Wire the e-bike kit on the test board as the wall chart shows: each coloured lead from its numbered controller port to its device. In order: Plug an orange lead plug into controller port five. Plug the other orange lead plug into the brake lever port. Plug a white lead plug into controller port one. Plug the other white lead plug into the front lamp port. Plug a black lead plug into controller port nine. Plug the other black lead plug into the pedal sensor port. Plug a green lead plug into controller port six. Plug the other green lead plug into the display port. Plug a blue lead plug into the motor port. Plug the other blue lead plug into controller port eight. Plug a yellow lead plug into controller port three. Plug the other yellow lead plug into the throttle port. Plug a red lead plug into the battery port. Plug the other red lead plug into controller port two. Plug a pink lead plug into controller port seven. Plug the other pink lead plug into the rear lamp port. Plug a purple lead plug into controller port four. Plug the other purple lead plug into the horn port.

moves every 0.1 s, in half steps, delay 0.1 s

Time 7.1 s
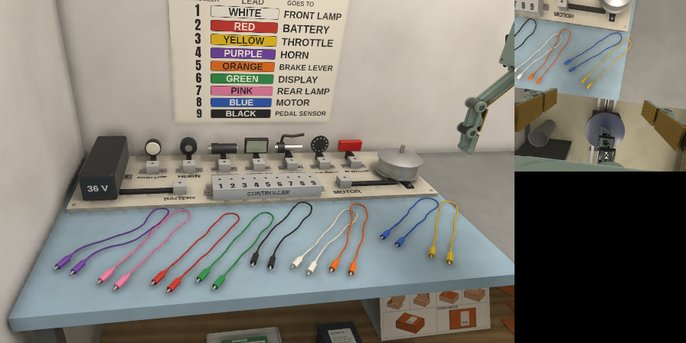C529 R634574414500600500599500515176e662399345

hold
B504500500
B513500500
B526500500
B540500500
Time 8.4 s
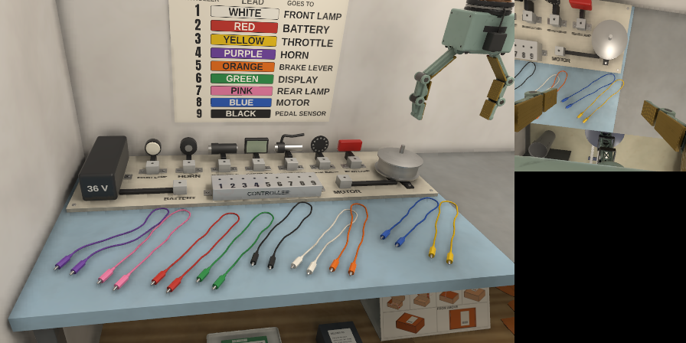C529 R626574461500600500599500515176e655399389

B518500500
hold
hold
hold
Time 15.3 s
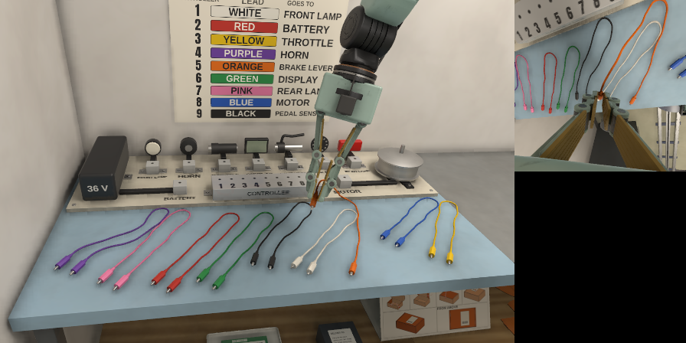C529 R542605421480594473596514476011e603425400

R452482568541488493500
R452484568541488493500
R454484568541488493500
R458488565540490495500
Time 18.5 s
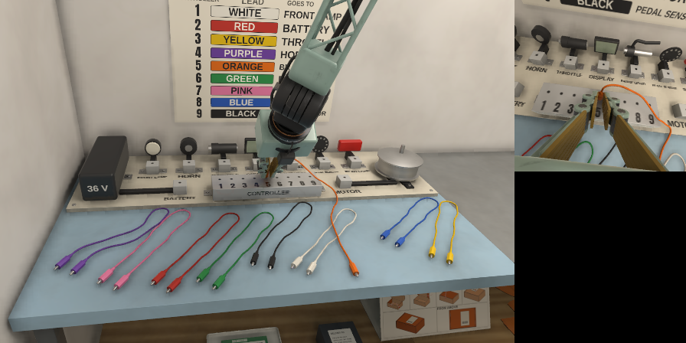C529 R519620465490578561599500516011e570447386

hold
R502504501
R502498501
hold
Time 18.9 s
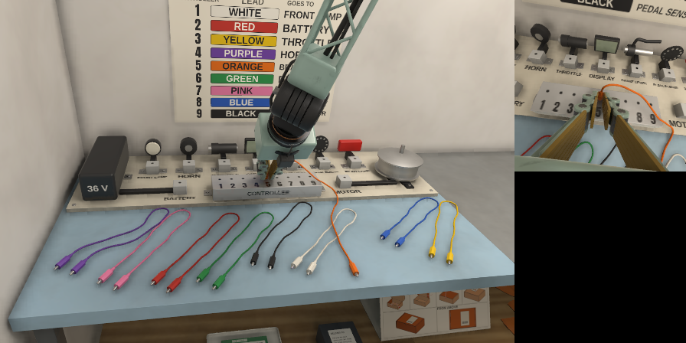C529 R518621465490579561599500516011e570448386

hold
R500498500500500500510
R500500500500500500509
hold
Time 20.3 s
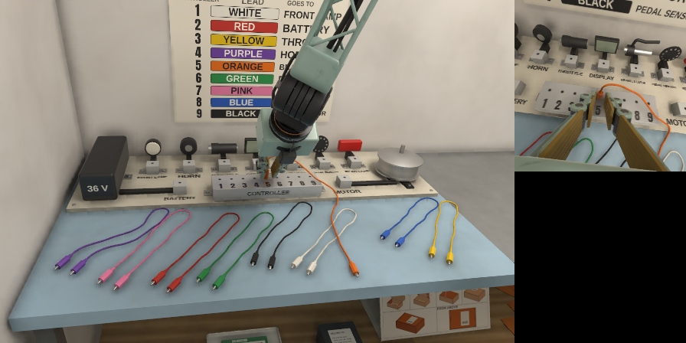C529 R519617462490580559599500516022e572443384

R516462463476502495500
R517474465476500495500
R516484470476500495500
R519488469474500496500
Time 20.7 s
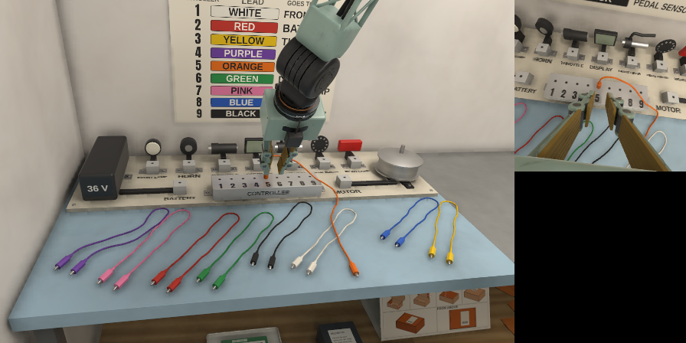C529 R522611455492587549599500516027e578436383

R521490466474500496500
R525494466474500496500
R525496466474500496500
R527498465474500496500
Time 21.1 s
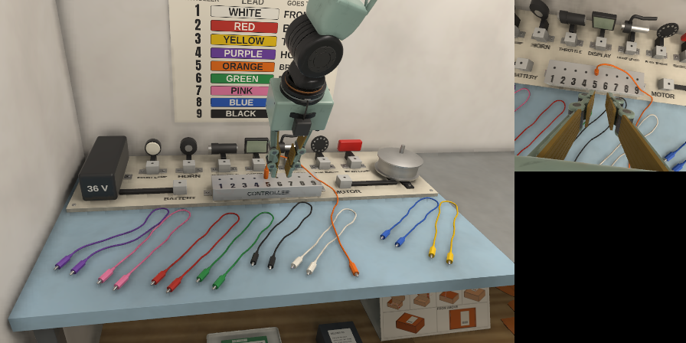C529 R527608448495594533599500516027e584430384

R528502463474500496500
R530504460472500494500
R535502455468500495500
R540502450464500494500
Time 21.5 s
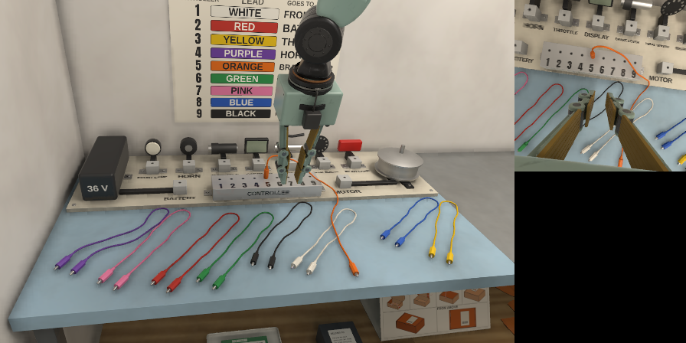C529 R532609441498598519599499516027e587428386

R544502443460500495500
R544504441457500493500
R548504440455500494500
R545504438455500494500
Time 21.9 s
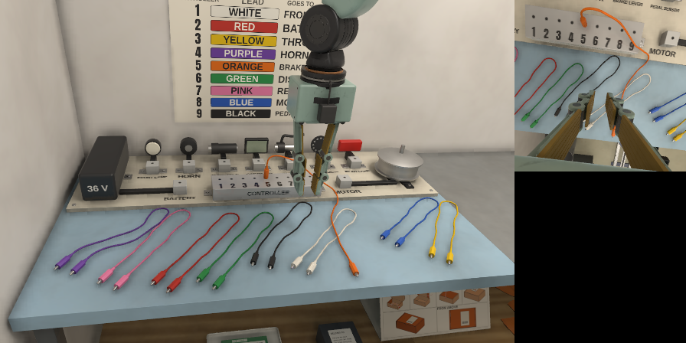C529 R542609428502600491599500516027e592428393

R547506438455502494500
R547506436455500492500
R547506438453500492500
R547506438453500492500
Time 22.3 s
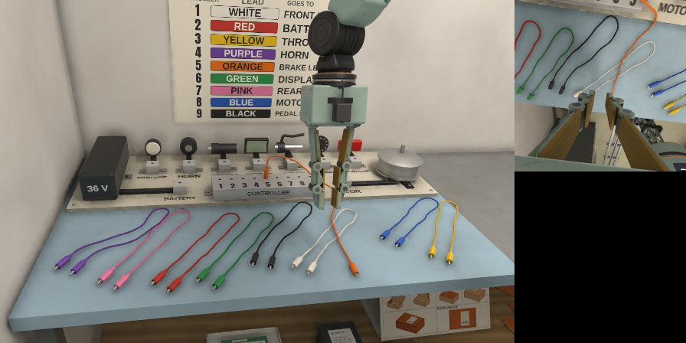C529 R550610417506594468599500516027e594431398

R548510440454500494500
R544516443455500494500
R538524450455500492500
R533534457455500492500
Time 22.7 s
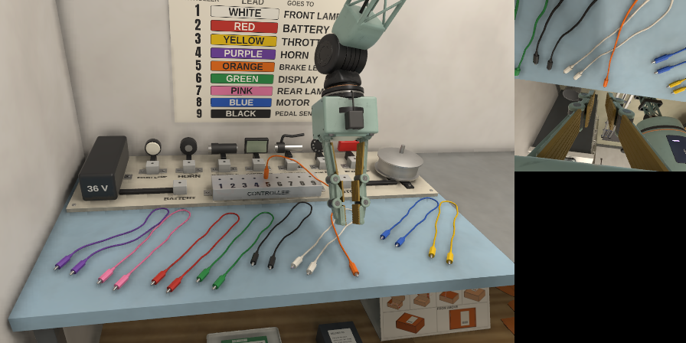C529 R560612405509581442599500516027e594440409

R522544472457502493500
R513548487460502495500
R505544497468500495500
R502536500481500496500
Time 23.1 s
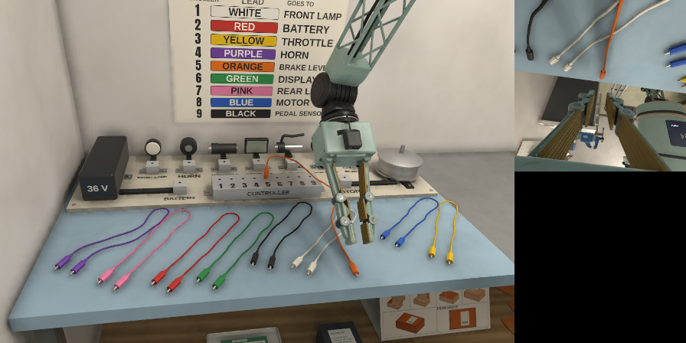C529 R564621400513561422599500516027e590466424

R501520498
R500508498496502501500
hold
hold
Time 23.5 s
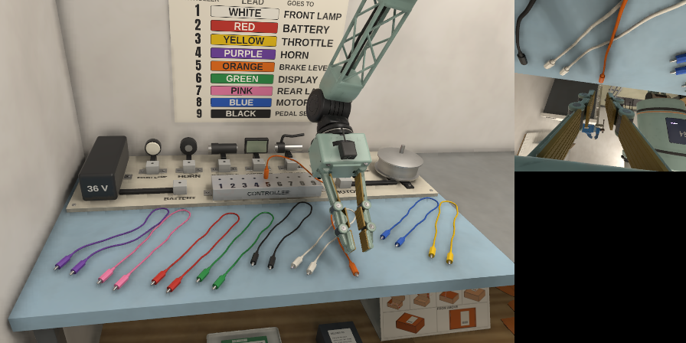C529 R564624400513557419599500515027e589471427

hold
hold
R500518500
R500536498502504500500
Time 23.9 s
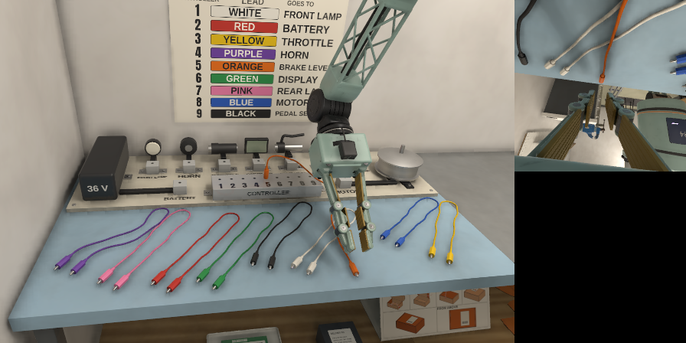C529 R564624400512557419599500515027e589472427

R500550498500506500500
R501546498500506500500
R500534500
R500522498
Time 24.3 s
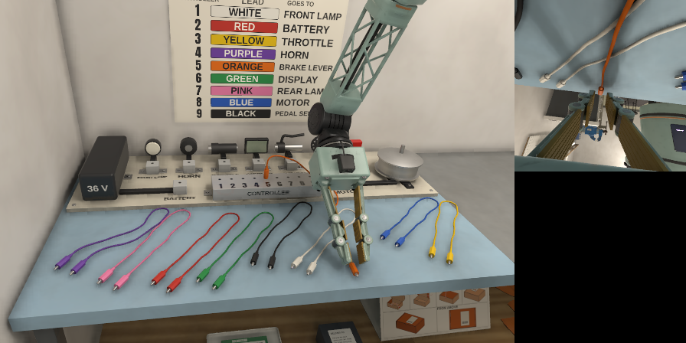C529 R564633400510557418599500512027e588478430

R500510500
hold
R500502500502500501490
R500502500502500500490
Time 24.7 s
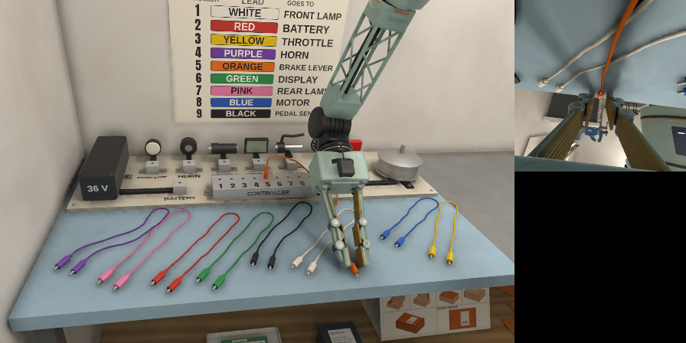C529 R564635399510557418599500512027e588480430

R500502500502500500490
R498502500500500500478
hold
hold
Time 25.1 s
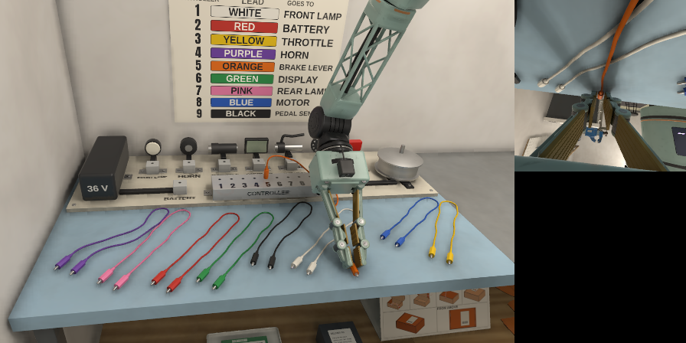C529 R563635399510557418599500512016e588480430

hold
hold
hold
hold
R502488500502500500500
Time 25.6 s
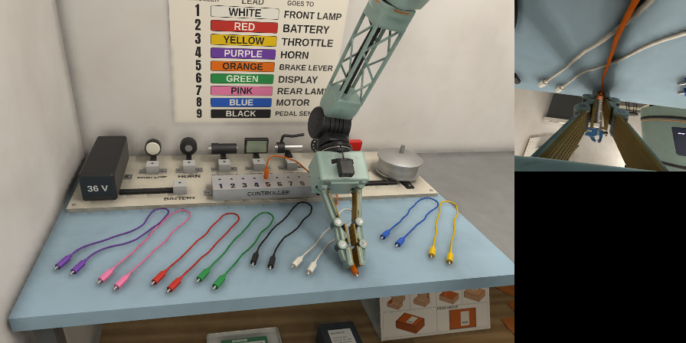C529 R563635400510557418599500512011e588480430

R502472500504500501500
R501446498513500503500
R500424498521500503500
R497408505527498502500
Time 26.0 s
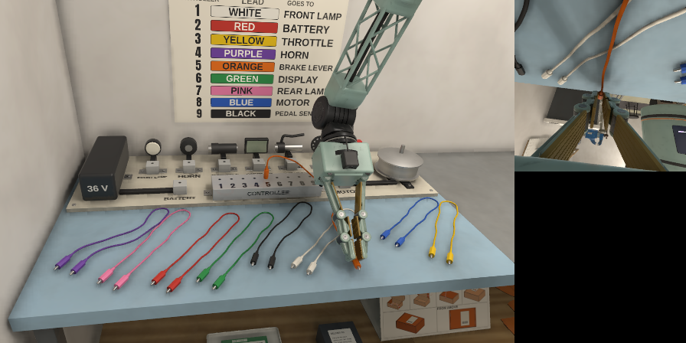C529 R564625399508563423599501511011e591465425

R495406513529498502500
R491410533529496502500
R487416552530498503500
R482430572530498503500
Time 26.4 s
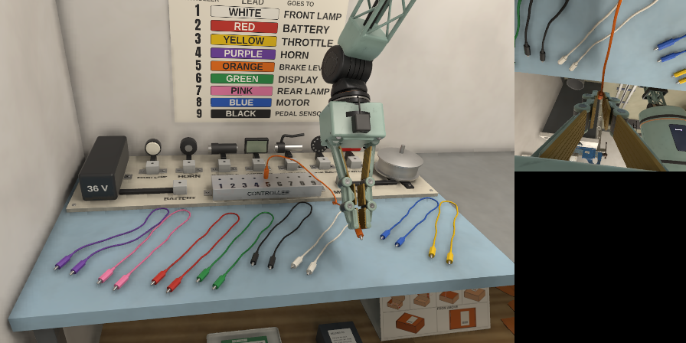C529 R562607405506579439599501512011e598439412

R479446587527498502500
R477458596529498502500
R476462600530498503500
R475464598532498505500
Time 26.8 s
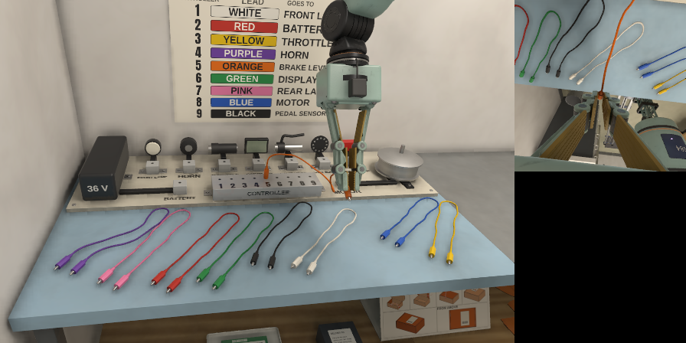C529 R558597424505589455599501513011e603430407

R474466602534500505500
R474466602534500505500
R474466602534500505500
R476468600534498505500
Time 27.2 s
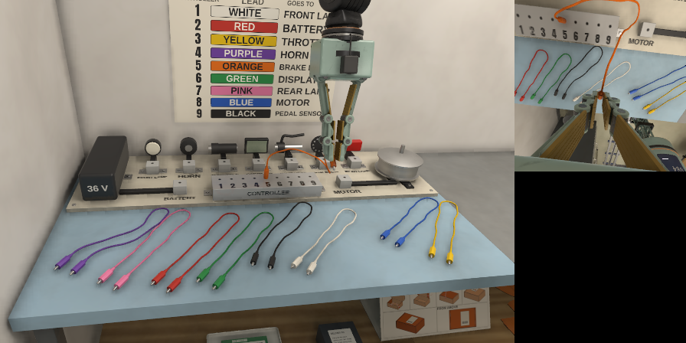C529 R553590442503596472599501513011e606426404

R476472602534498505500
R475480604536500504500
R475486604536500504500
R473494605536500504500
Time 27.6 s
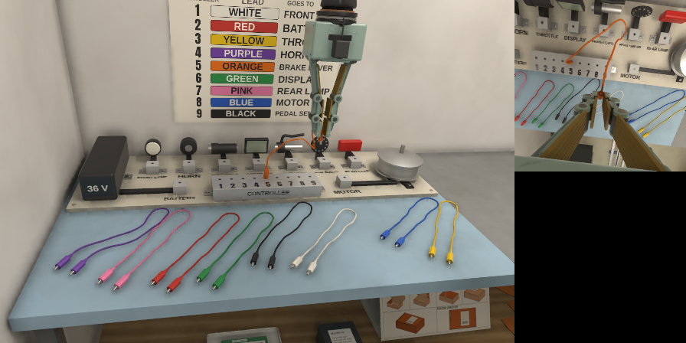C529 R548584466500600495599501514011e608423403

R473500607534500505500
R475508604534500505500
R476516600536498506500
R479532589538498506500
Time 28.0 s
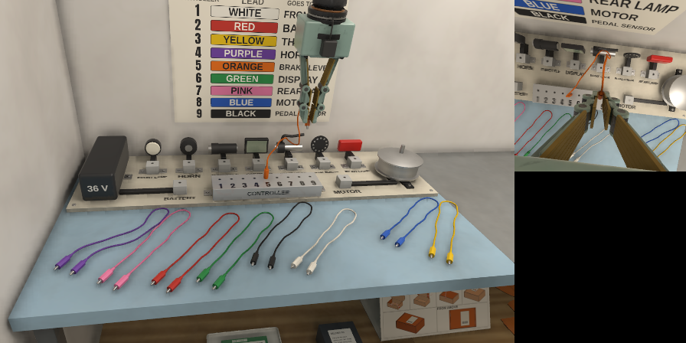C529 R543585484498599512599500514011e607426405

R483548576536500506500
R487556550532500505500
R494554526528500504500
R497548513525500502500
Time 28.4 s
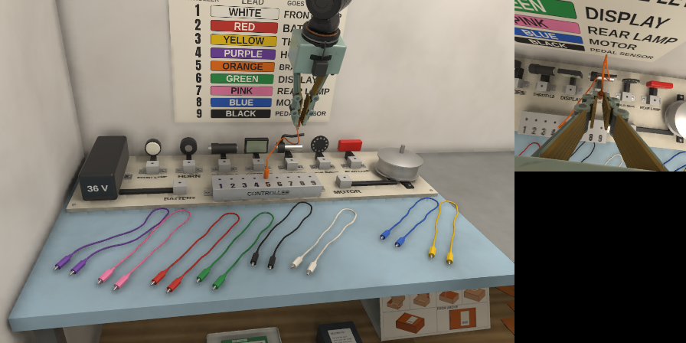C529 R540594498494595532599501515011e603432407

R499544506521500501500
R499542502517500502500
R500534500515500503500
R500534498513500501500
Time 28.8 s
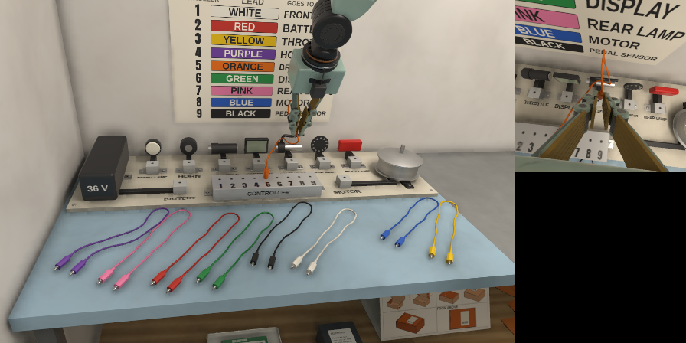C529 R540603499492589546599501515011e597436407

R501534498513500501500
R501534498513500501500
R499536496513500501500
R498544499513500501500
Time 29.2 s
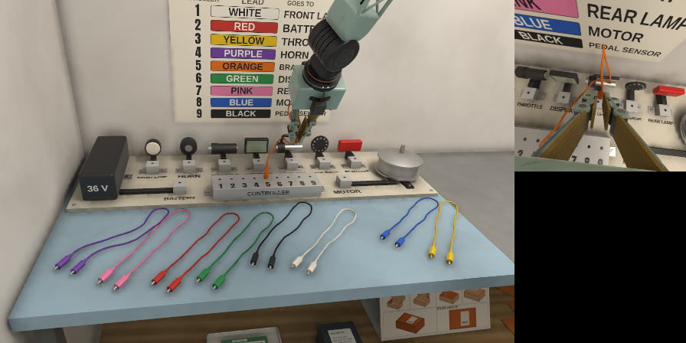C529 R540609499492585552599500515011e595439408

R500548498511500502500
R500544500
R500528500
hold
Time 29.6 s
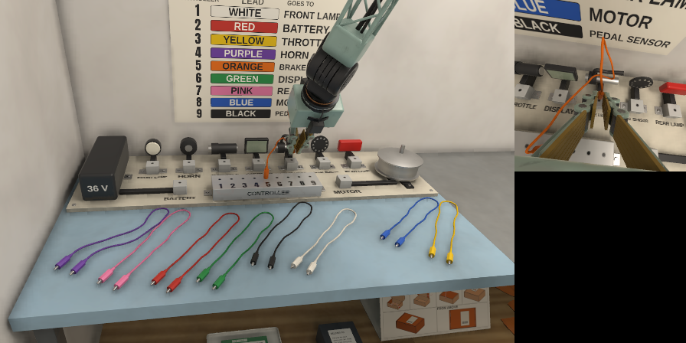C529 R540618498491582557599500515011e590445409

R500504500
hold
hold
R500504500
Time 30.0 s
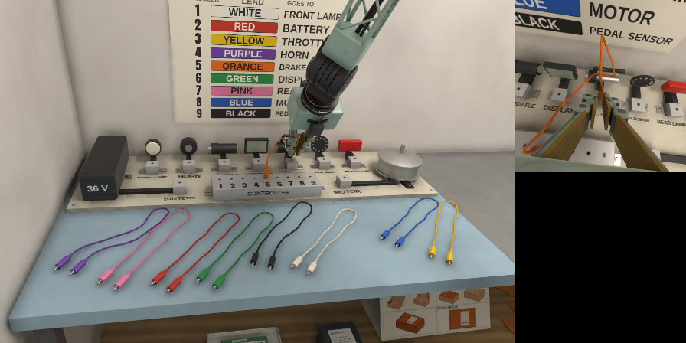C529 R540619498491582557599500516011e589447410

R498508500502500500500
R498514500
R498516500
R500516500
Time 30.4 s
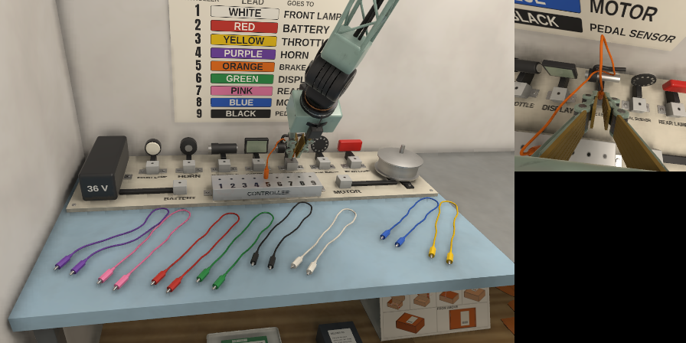C529 R540621498491582557599500515011e588449410

R500518500
R500522500
R500524500
hold
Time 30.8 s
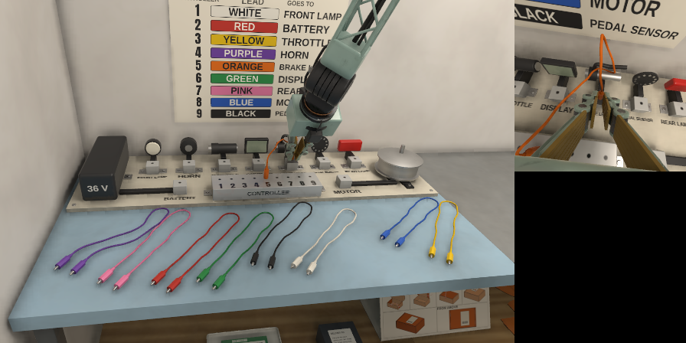C529 R540623498491581558599500515011e587450411

hold
R500504500
R500498500
hold
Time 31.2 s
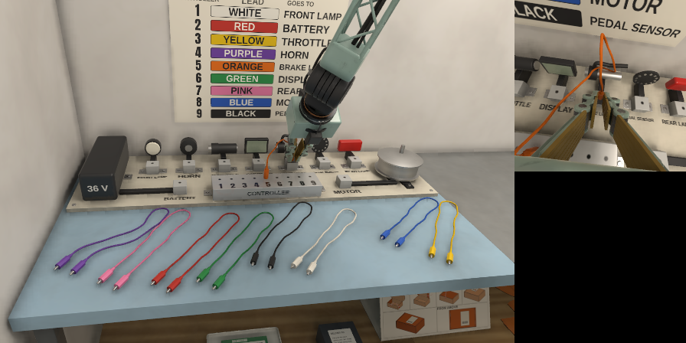C529 R540624498491581557599500515011e587451411

hold
R500498500
hold
R500498500500500500510
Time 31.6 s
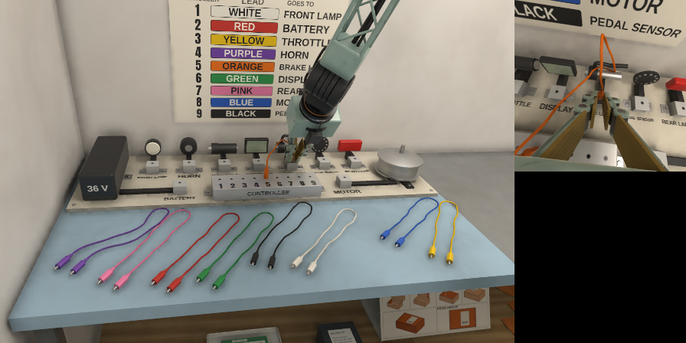C529 R540623498492582557599499515011e587451411

R500500498502498501509
hold
R500500500
hold
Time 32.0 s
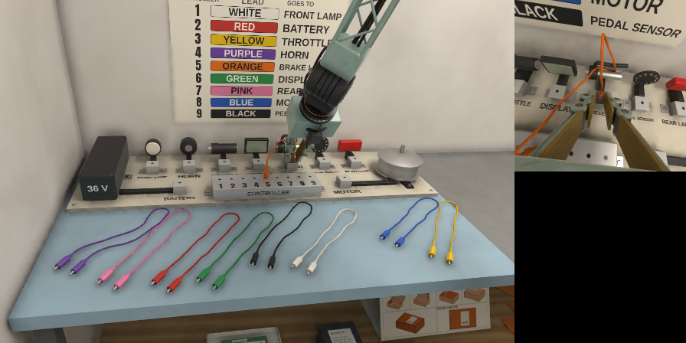C529 R540623498491581557599500516021e587450411

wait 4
R501488494
R503476487498500500506
R505458478492504502500
R506448474486506503500
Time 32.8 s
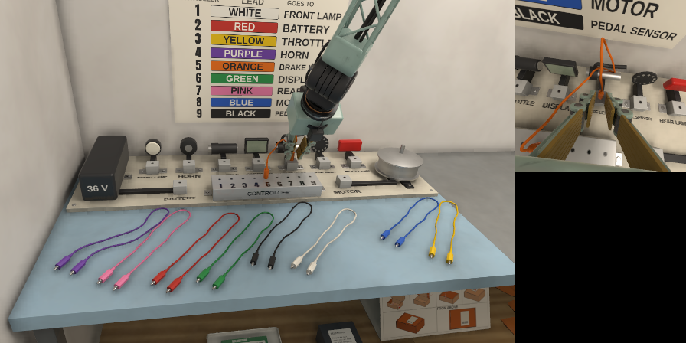C529 R540619496491582556599501515027e589446409

R504448474482506504500
R505460478482506502500
R505470485484506502500
R503472485484506504500
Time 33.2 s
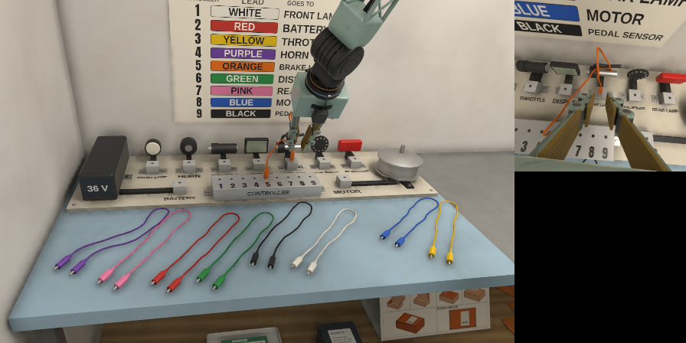C529 R541610492491587548599504511027e594437406

R505470485484506504500
R503472485484506504500
R500472484484504504500
R501470479484504504500
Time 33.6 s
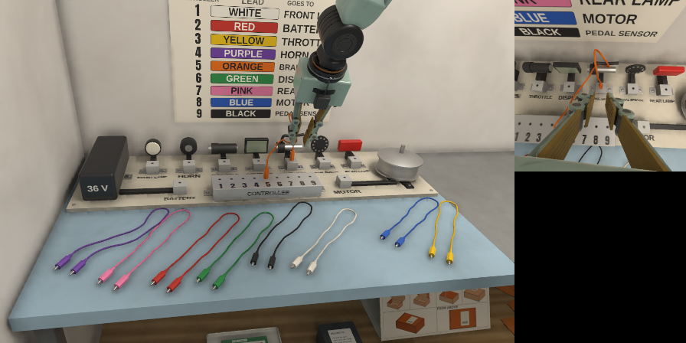C529 R541604489491591541600508506027e598433405

R502470473482506502500
R503468469480508503500
R503466467479508505500
R500472455475508506500
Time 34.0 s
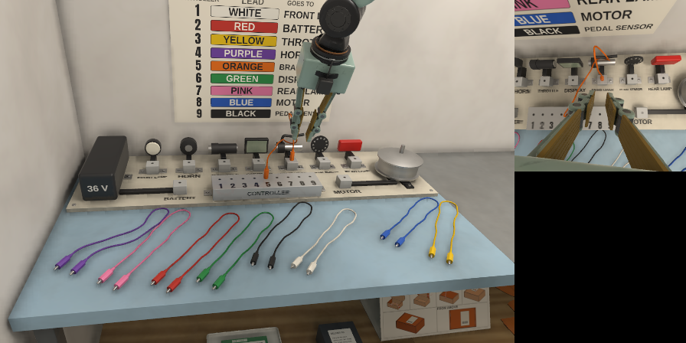C529 R542597483490595529599511500027e603427402

R497472435469510507500
R493482417465512508500
R493496407463512509500
R492510401459512509500
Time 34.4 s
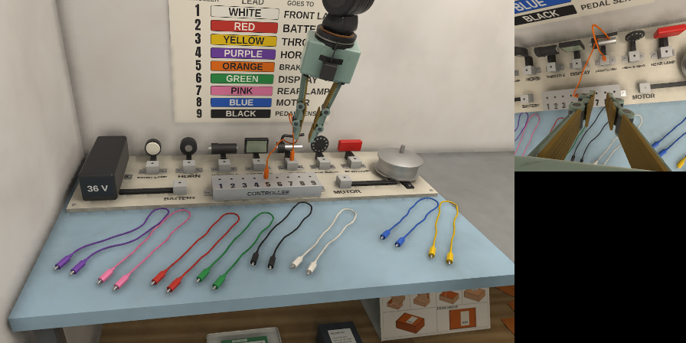C529 R541593467486599510598515489027e606422400

R491518399457512510500
R491524399457514510500
R491528399457514510500
R493530399457514510500
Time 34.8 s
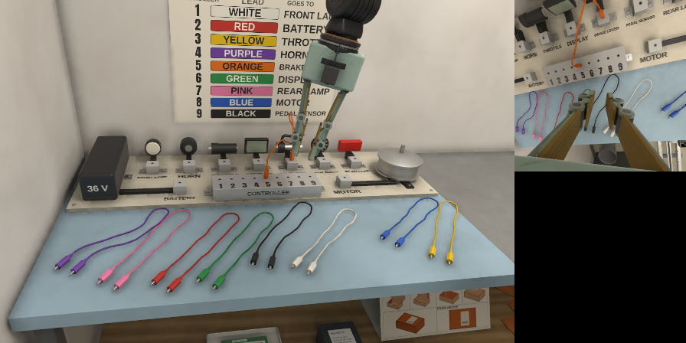C529 R539597449481598490596516477027e607423402

R494532401456514512500
R493534399456514512500
R494532401458514512500
R496532400458514512500
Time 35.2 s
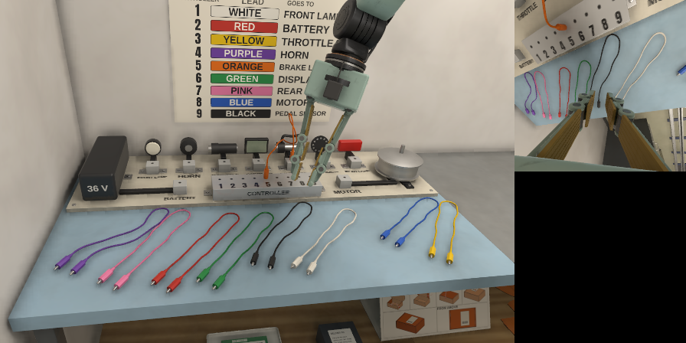C529 R537604427471589464591514461027e604430408

R496534400458514512500
R495538409457514510500
R495546417457514510500
R497554435458514512500
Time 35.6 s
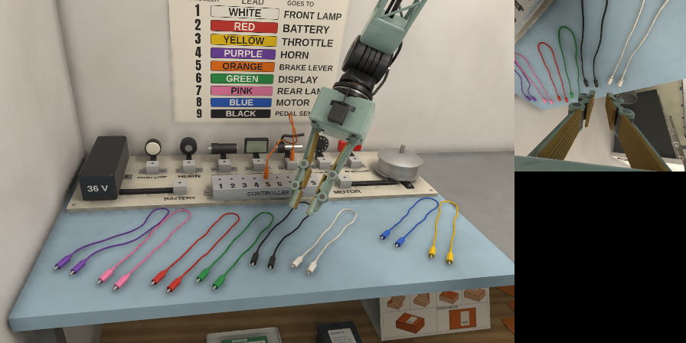C529 R536610410463577448586509450027e602437413

R501560461460514511500
R504558483465512510500
R503546493477508507500
R503528497489504505500
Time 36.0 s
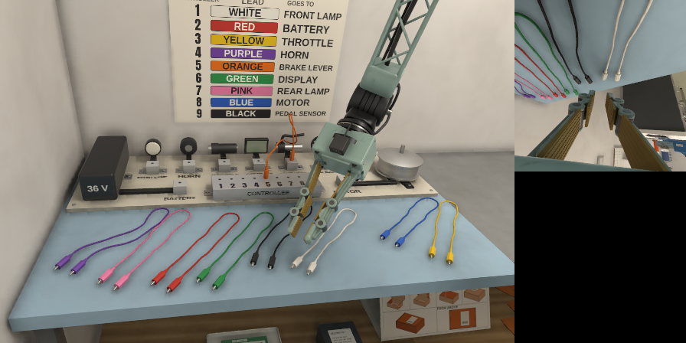C529 R535622403453559435581501442027e598460428

hold
hold
hold
hold
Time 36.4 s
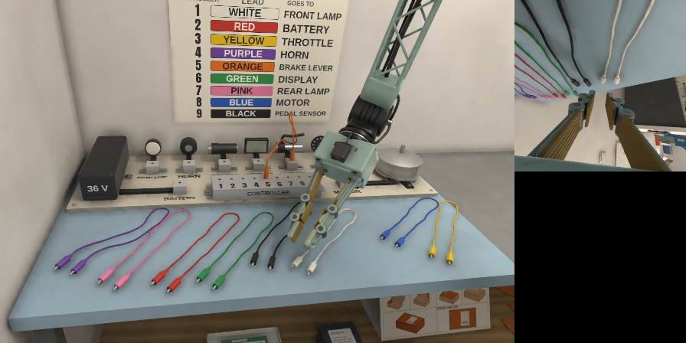C529 R536623402452558434581500441027e599462430

hold
R500512500500500500493
R502524500
R502536500
R502540500
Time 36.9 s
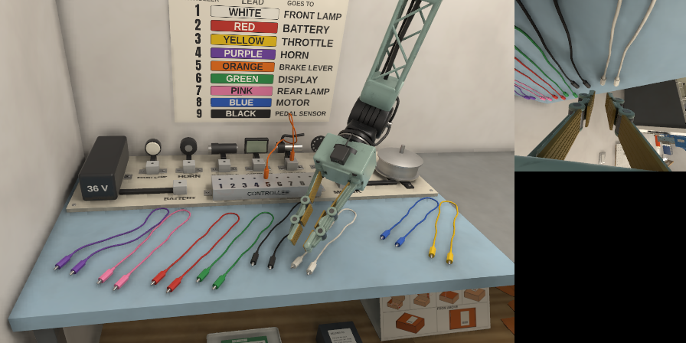C529 R536626402452558434581500441021e598464430

R502538500500502500500
R502532500
R502520500
R502512500
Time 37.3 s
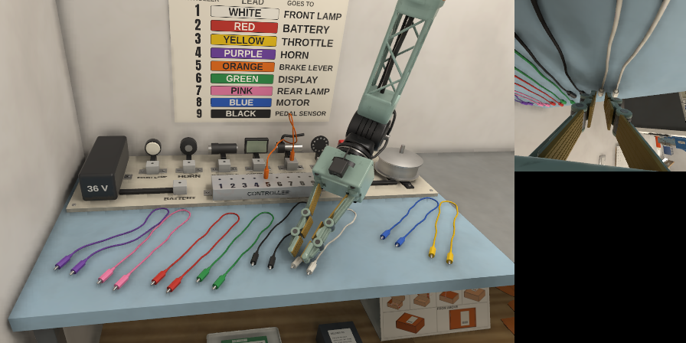C529 R536633402451557434581500441020e596471433

hold
hold
R500502500
R500502500500500500490
R500502500500500500490
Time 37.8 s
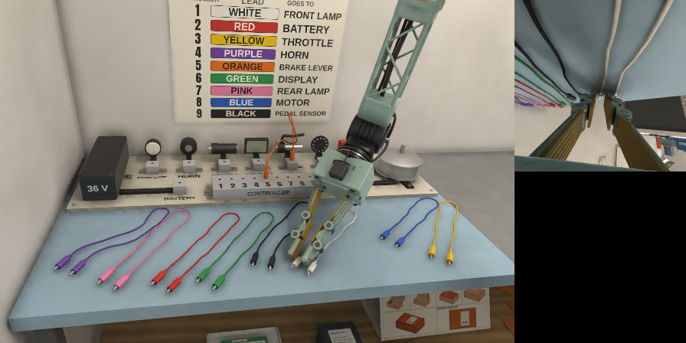C529 R536635402451557434580500441020e596472433

R500502500500500500490
hold
R500502500500500500488
hold
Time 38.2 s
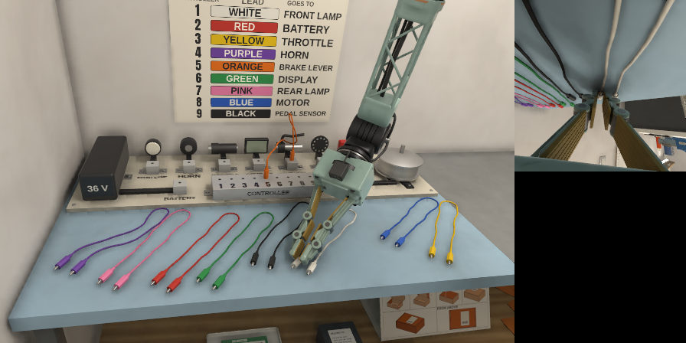C529 R536635402451557434580500441012e596473434

hold
hold
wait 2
R500490500504500499500
R500476500508498498500
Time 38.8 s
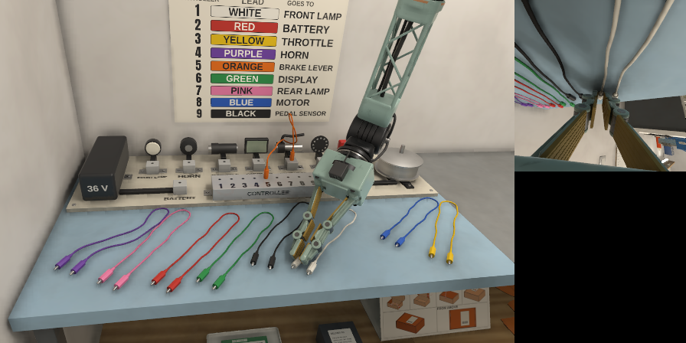C529 R536635402451557434580500441011e596473434

R500454498515494494500
R496438499525488492500
R492428502533486490500
R486424509537484490500
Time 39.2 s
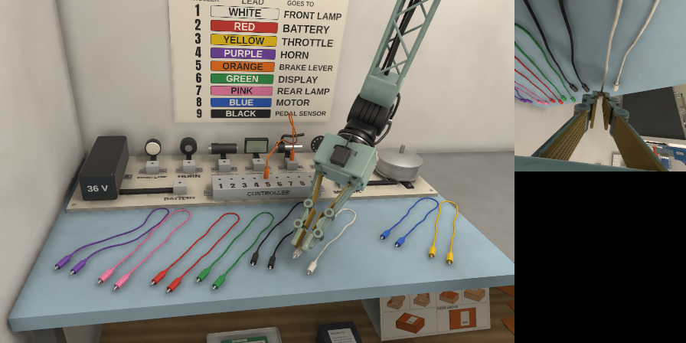C529 R536623402456568441584507445011e597454423

R475430518536484488500
R464438531536484488500
R452450542537484490500
R446460551537484491500
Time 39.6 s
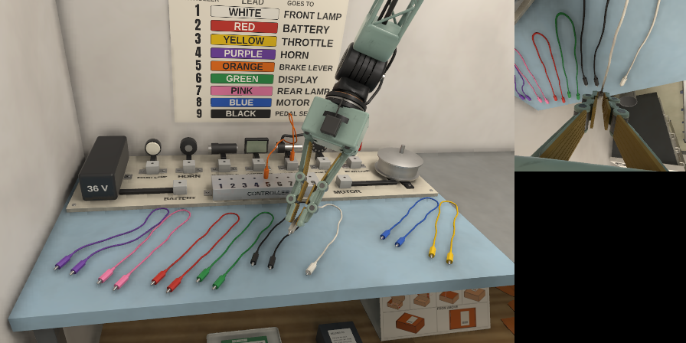C529 R530610408468584456590512457011e596435406

R439472555539486491500
R437478558539488491500
R437480558539488491500
R437480558539486493500
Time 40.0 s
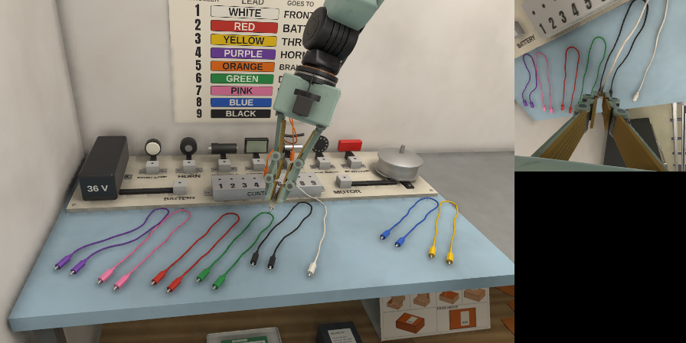C529 R519606418476593472594515469011e592432398

R438480559541486493500
R438482559541488493500
R437482558541488493500
R440484559541486493500
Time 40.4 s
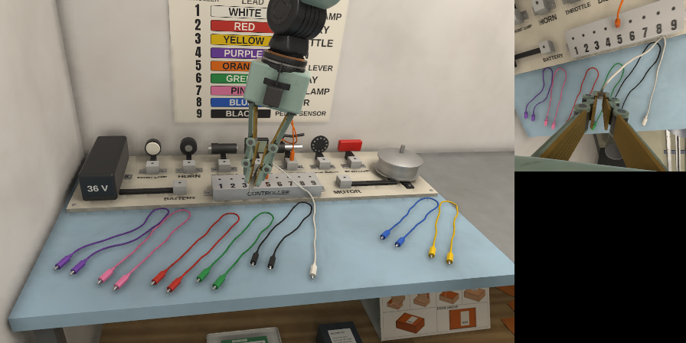C529 R505602431484599497598515484011e584432387

R442488561541486493500
R445492564541488493500
R450498569541488493500
R455502570543486492500
